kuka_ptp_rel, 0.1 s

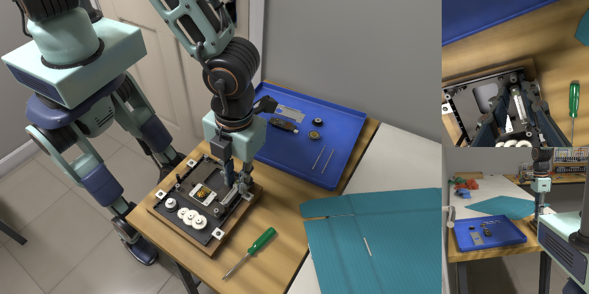R joints 16 41 15 107 -17 34 -76, 508 -34 61, 0 0 -100, 100 -7 0, 24. Torso joints 388. Base. Camera 701 -335 585, -39 52 -75, 84 54 -6

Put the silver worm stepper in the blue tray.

PTP_REL {A1 0.04, A2 0.04, A3 0.04, A4 0.00, A5 -0.01, A6 -0.03, A7 -0.09}
GRIP(0.2)
